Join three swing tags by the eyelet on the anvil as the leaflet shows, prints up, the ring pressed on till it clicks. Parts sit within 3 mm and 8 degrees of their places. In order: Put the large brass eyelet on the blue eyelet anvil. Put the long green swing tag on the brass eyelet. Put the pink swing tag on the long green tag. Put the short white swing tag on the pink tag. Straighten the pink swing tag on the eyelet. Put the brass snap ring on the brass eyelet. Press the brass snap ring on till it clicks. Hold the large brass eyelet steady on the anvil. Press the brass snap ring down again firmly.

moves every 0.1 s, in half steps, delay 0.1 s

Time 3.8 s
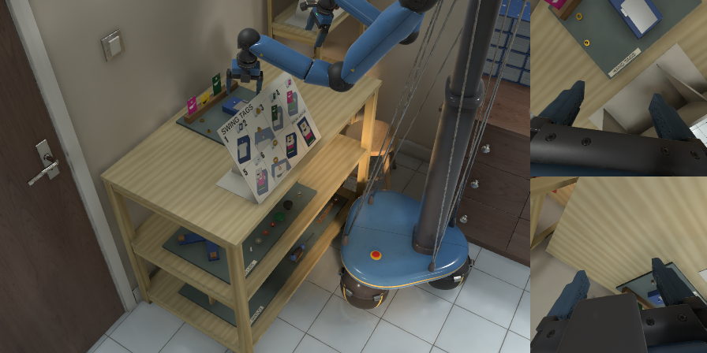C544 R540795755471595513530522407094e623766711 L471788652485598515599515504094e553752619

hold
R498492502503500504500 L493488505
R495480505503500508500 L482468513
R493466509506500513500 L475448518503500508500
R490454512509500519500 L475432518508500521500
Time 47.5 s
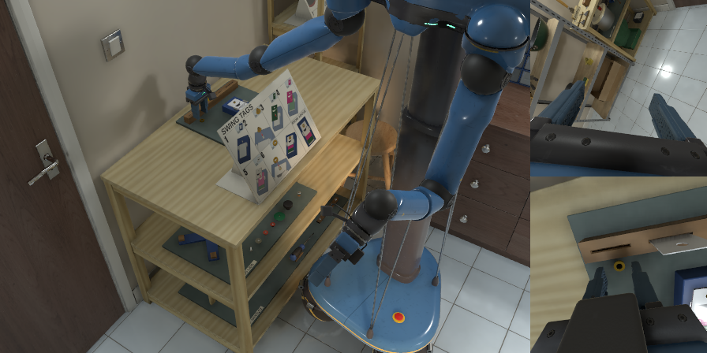C544 R425837687494600505560500580034e491750644 L520772439433557453516574566094e609780514

R500524503505500506500
R501518502504500505500
R500510500
hold
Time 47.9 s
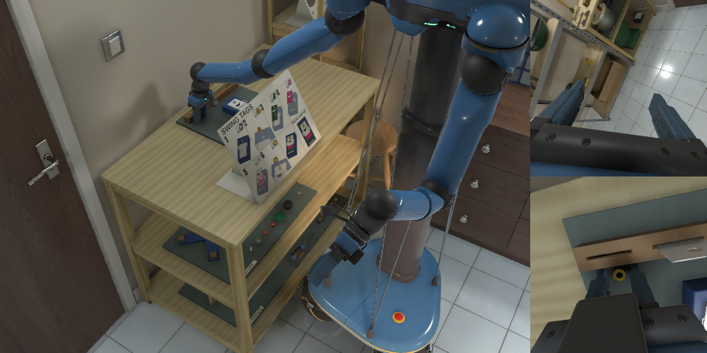C544 R424843687488599508560500580033e493753643 L520772439433557453516574566094e609780514

hold
R500498500500500500479
hold
hold
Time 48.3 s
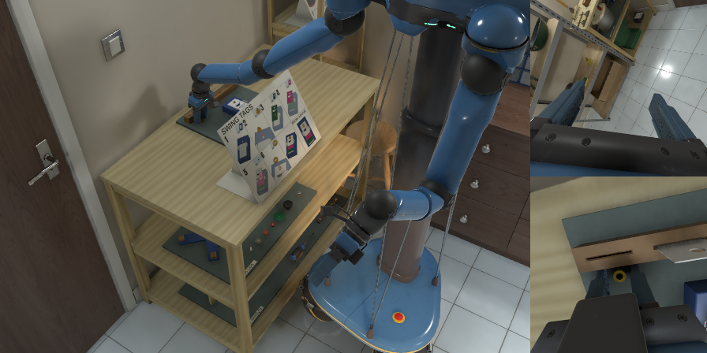C544 R424843687488599509560500580033e493753643 L520772439433557453516574566094e609780514

hold
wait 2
R500500500500500500493
R500500500500500500504
hold
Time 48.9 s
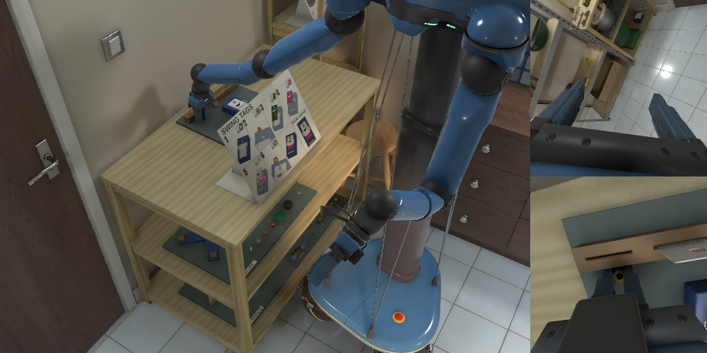C544 R424843687488599509560500580018e493753643 L520772439433557453516574566094e609780514

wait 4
R500494500 L500494500
R500482500e502486499 L500482500e500484500
R500466500e500466500 L500466500e500466500
R500452500e503460498 L502454499e499456498
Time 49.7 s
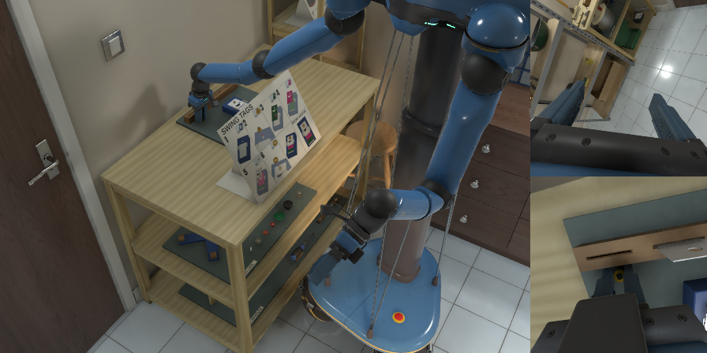C544 R424842687488599508560500580018e493752643 L520770439433557453516574566094e609778513

R503448500e506468495 L503448500e498456497
R503452500e505466496 L501452502e499458498
R502458499e500460500 L500458500e500460500
R500468500e494452502 L500468500e502460503
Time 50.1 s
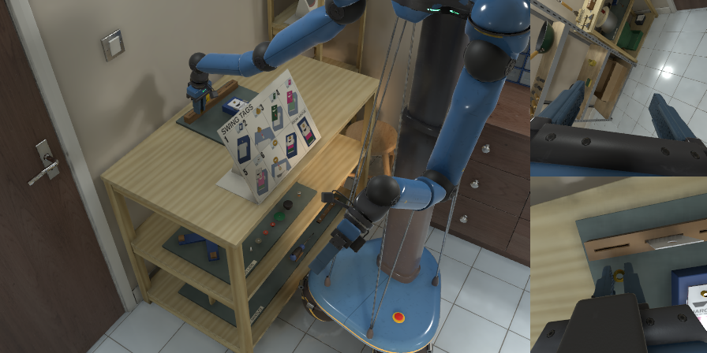C544 R424831687488599509560500580018e494744642 L520759439433557453516574566094e609769513

R498482501e491456505 L500482500e506470505
hold
hold
hold
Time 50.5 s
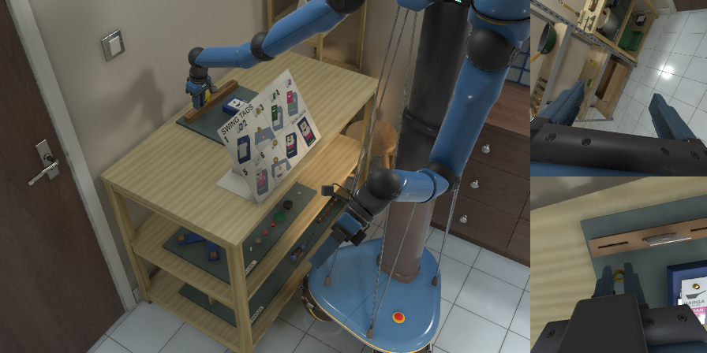C544 R424826687488599509560500580018e493736643 L520755439433557453516574566094e609763514

hold
R510498510500484500500
R523498523500468500500
R534500534500456500500
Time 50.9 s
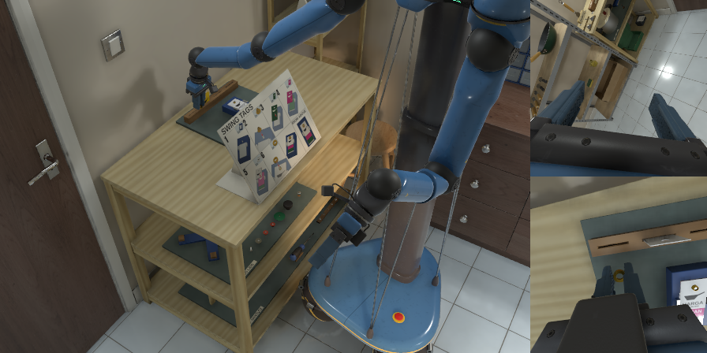C544 R425826688487599508556500583018e494737643 L520755439433557453516574566094e609763514

R543500540500446500500
R548502539500442500500
R551502536500442500500
R559506530502442499500
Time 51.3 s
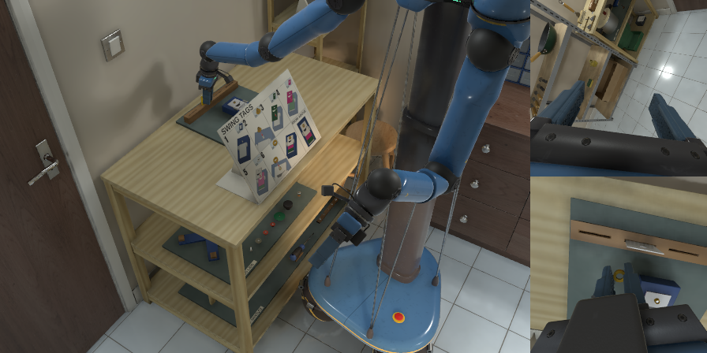C544 R433827696485599503520500598018e500739647 L520755439433557453516574566094e609763514

R564506527500442500500
R567508521500444500500
R566510517500446500500
R557510511502454499500
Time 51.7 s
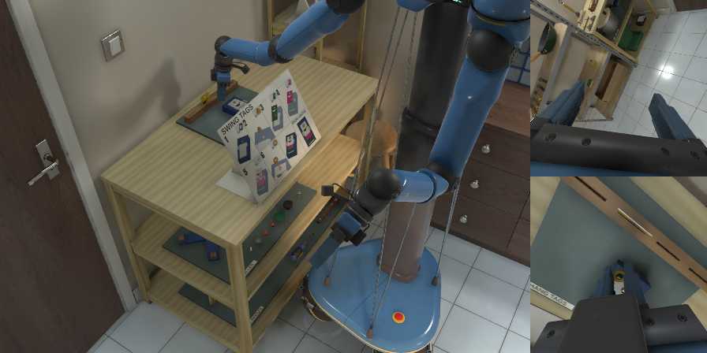C544 R447828702485599496477500597018e508744650 L520755439433557453516574566094e609763514

R543508510502466499500
R527512502499482498500
R512514496499494498500
R503510498
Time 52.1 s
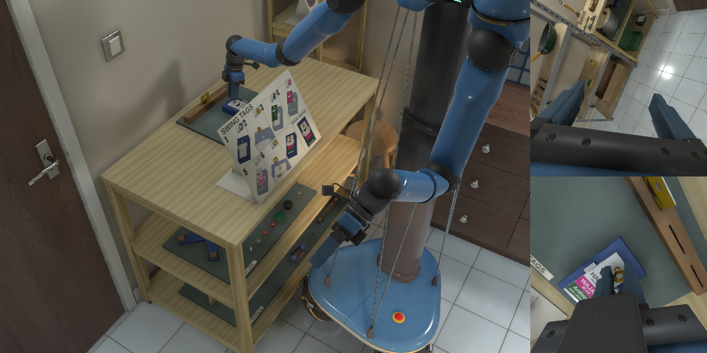C544 R457831704487599493453501588018e513746651 L520755439433557453516574566094e609763514

hold
R500498500
hold
hold
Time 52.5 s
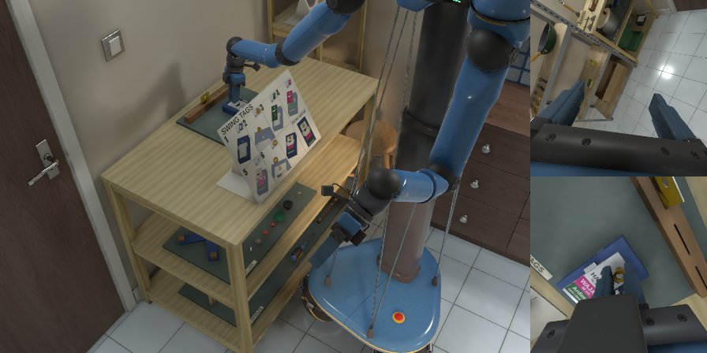C544 R457832703488599493452501588018e513746651 L520755439433557453516574566094e609763514

R499500498
R498502497
R498504497
R499504498
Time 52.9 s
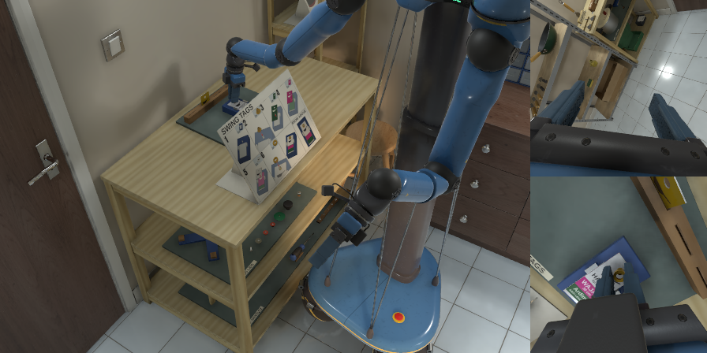C544 R457832703488599493452501588018e513746650 L520755439433557453516574566094e609763514

R499504498
R500506500
R500508500
R500508500501500502510
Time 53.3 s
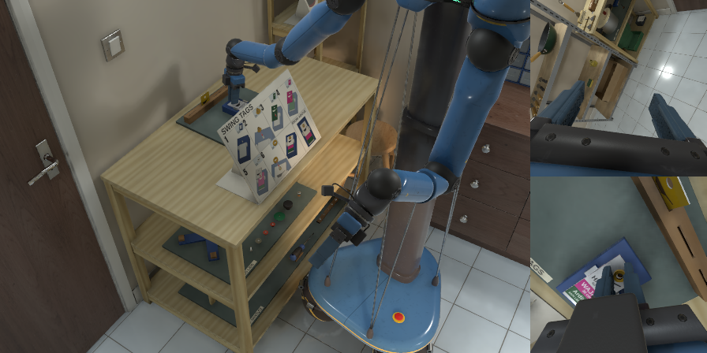C544 R457834703488599493452501588018e513746651 L520755439433557453516574566094e609763514

R500504500500498500508
hold
R500500500500500500500
hold
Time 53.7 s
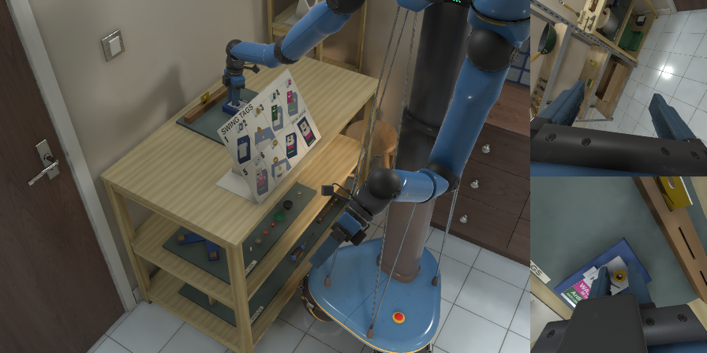C544 R457834703488599492452501588028e512745651 L520755439433557453516574566094e609763514

hold
hold
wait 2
R499492498496498505500
R498484497493494513495
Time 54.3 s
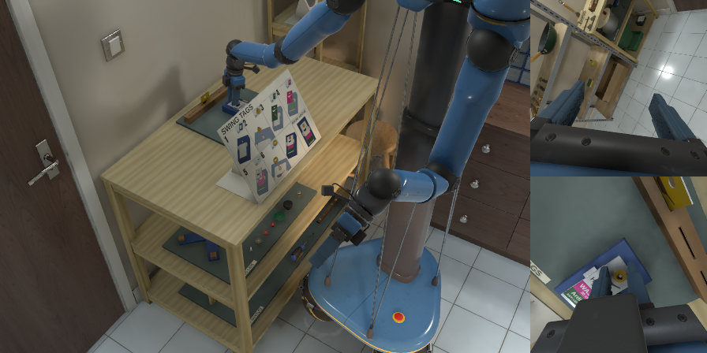C544 R457834703487599493452500588026e512745651 L520755439433557453516574566094e609763514

R498486497490492520500
R495492496487490523491
R495496496489490519500
R496498498493494513500
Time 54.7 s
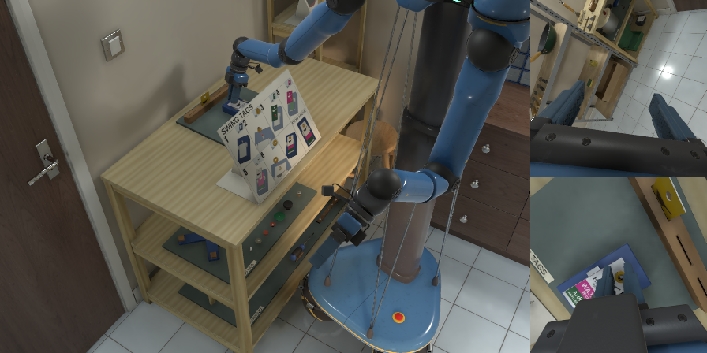C544 R456832702474595483446500584017e516746652 L520755439433557453516574566094e609763514

hold
hold
hold
R500498500500500500492
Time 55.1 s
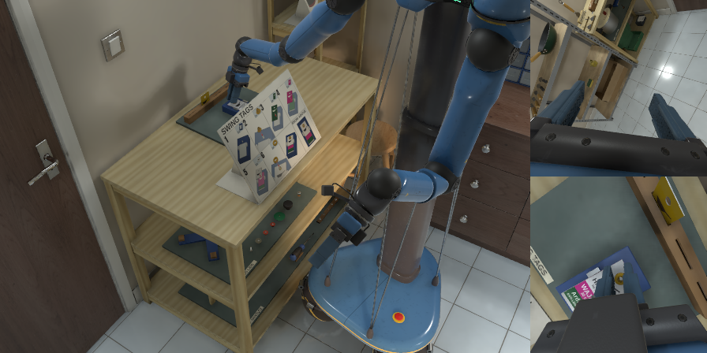C544 R455832702470593481445500583017e516746654 L520755439433557453516574566094e609763514

hold
hold
hold
hold
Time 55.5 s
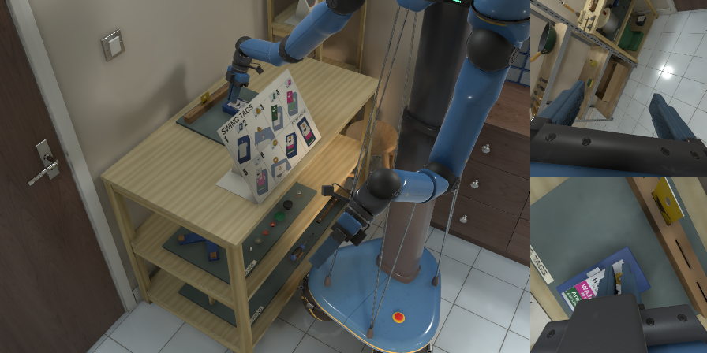C544 R455832702470593481445500583011e516745654 L520755439433557453516574566094e609763514

hold
R500502500
R502508499
R502512499
R500514500
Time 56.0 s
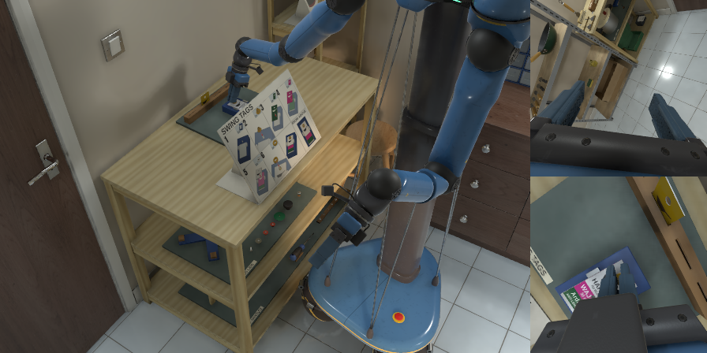C544 R455833702470593481445500583008e516745654 L520755439433557453516574566094e609763514

R500518500
R500524500
R499526498
hold
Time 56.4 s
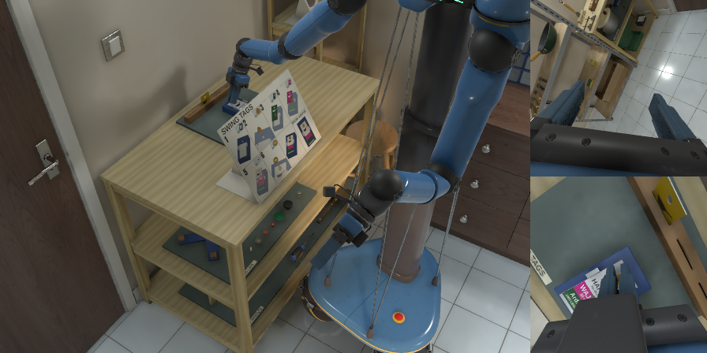C544 R455833702470593481445499583008e515743656 L521755438433557453516574566094e609763514

hold
hold
R499518498
R500510500
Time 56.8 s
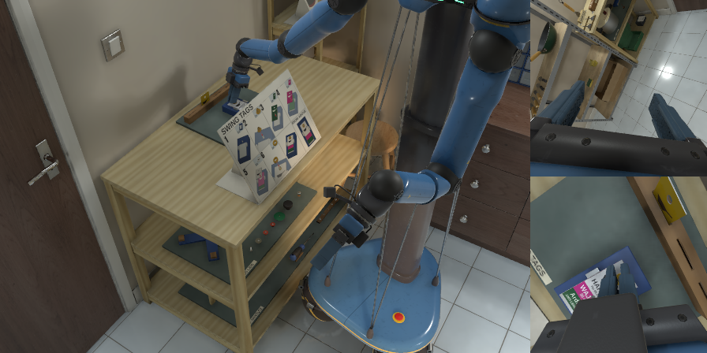C544 R455833702470593481445500583008e514742656 L521755438433557453516574566094e609763514

R500504500
R502498499500500500518
R500496500
hold
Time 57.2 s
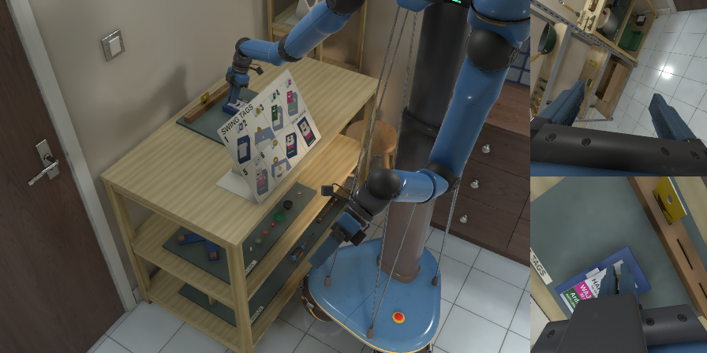C544 R455833702470593480445500583008e516745654 L520755439433557453516574566094e609763514

hold
hold
hold
R500502500
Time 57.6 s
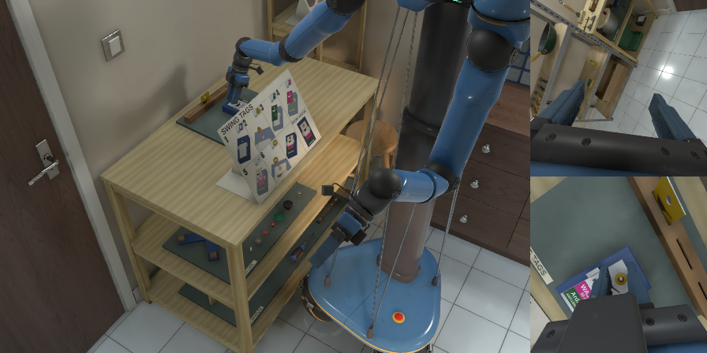C544 R455832702470593480445500583026e516745654 L520755439433557453516574566094e609763514

R500506500
R500508500
hold
hold
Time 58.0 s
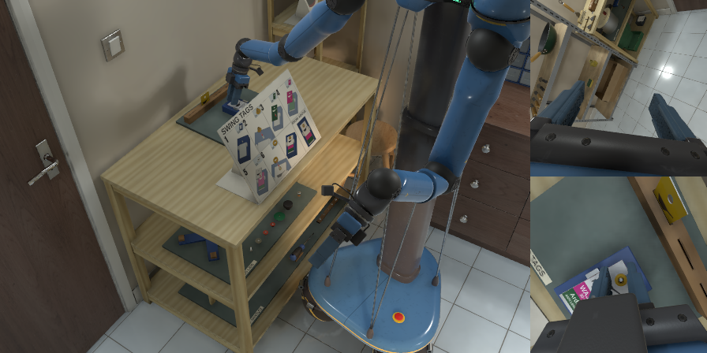C544 R455834702470593480445500583026e515744655 L520755439433557453516574566094e609763514

R500500500
R500500500500500500489
R500500500
L500500500
hold
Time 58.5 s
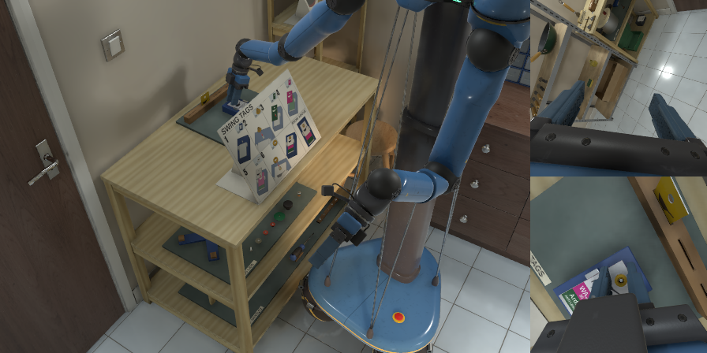C544 R455834702470593480445500583025e515744655 L520755439433557453516574566094e609763514

hold
hold
R502498499
R500496500
R500496500
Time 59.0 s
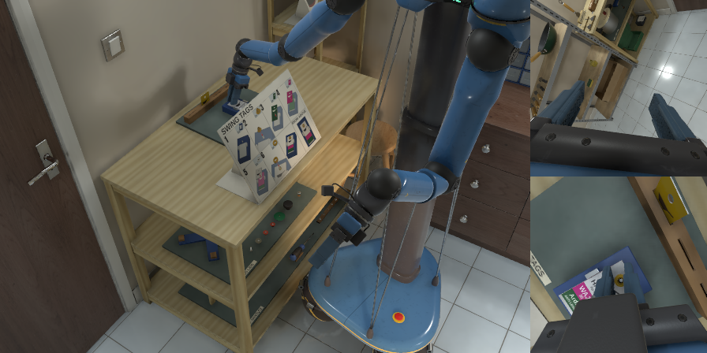C544 R455834702470593481445500583018e515745655 L520755439433557453516574566094e609763514

hold
hold
hold
R500502500
R500504500500500500510
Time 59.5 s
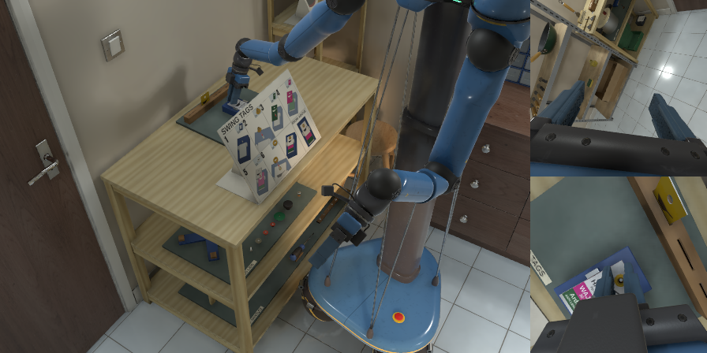C544 R455833702470593480445500583018e515745655 L520755439433557453516574566094e609763514

hold
hold
hold
hold
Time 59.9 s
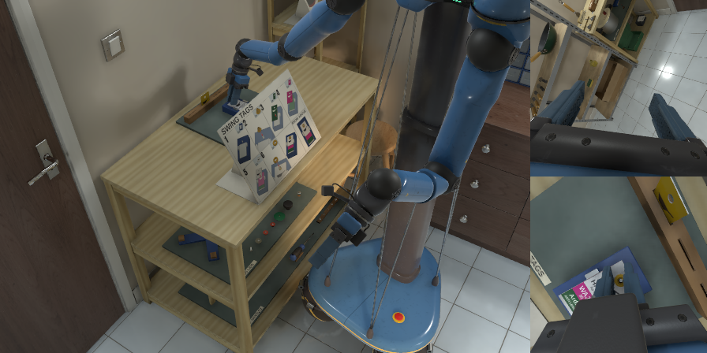C544 R455834702470593480445500583018e515744655 L520755439433557453516574566094e609763514

hold
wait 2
R496480508500500500505
R488458517500500500535
R478440530
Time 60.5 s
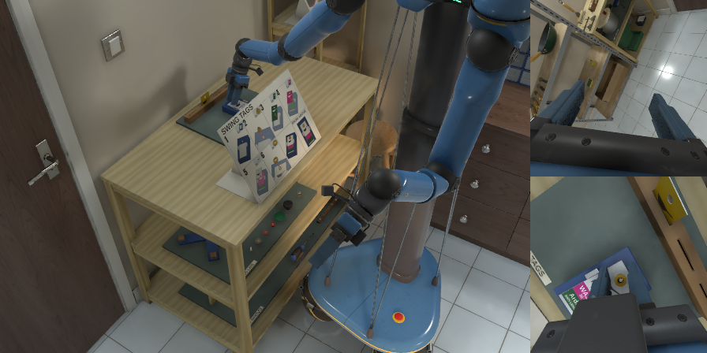C544 R455832702470593480445500583028e515744655 L520755439433557453516574566094e609763514

R473432536500498500540
R479430529500498500540
R489434516500500500540
R496450505500500500532
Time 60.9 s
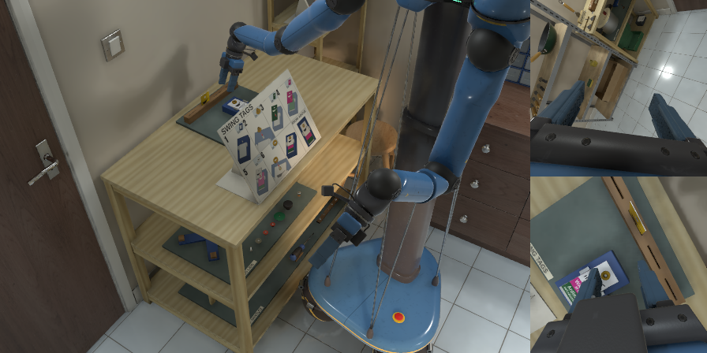C544 R450818709470593481444499583062e513740659 L520755439433557453516574566094e609763514

R500466500
R500482497
R500494500
hold
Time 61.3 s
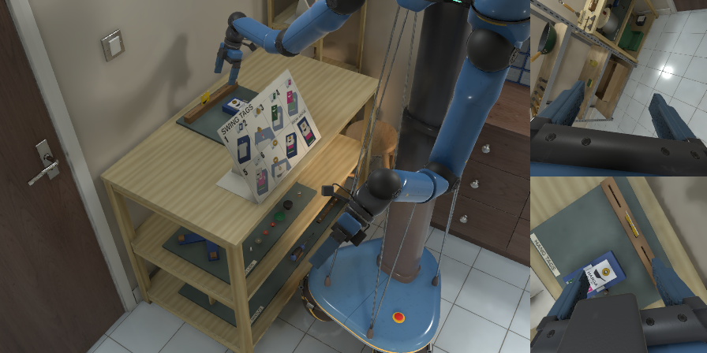C544 R449810709470593481444499583094e513742657 L520755438433557453516574566094e609763514

hold
hold
hold
hold
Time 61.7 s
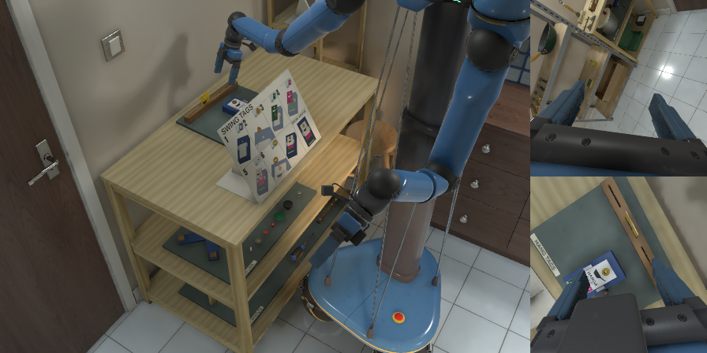C544 R449810710470593481444500583094e513741657 L520755439433557453516574566094e609763514

hold
hold
hold
hold
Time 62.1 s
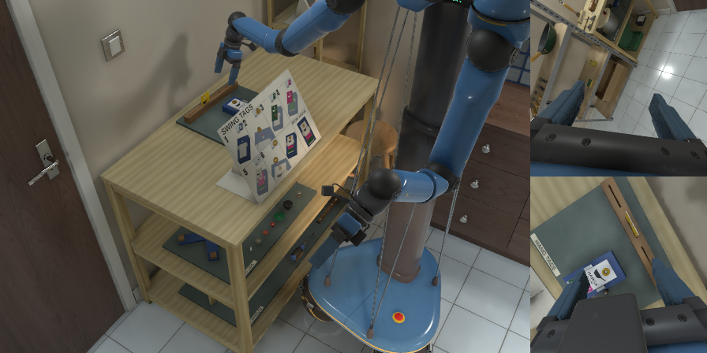C544 R449810710470593481444499583094e513741657 L520755439433557453516574566094e609763514

hold
hold
hold
hold
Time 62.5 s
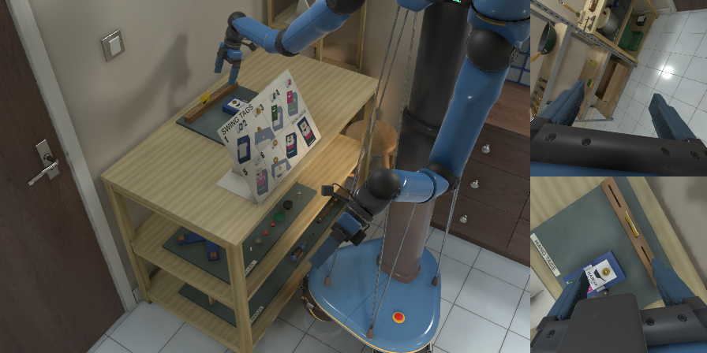C544 R449810710470593481444499583094e513741657 L520755439433557453516574566094e609763514

hold
R500500500
done
